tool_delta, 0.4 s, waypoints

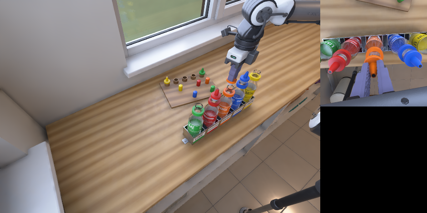R 252 396 476, -1 100 0, 73 0 68, 13. Base. Camera 661, -3 76 65, 100 4 0

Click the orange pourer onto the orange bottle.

R493500528500500500487 B500500500
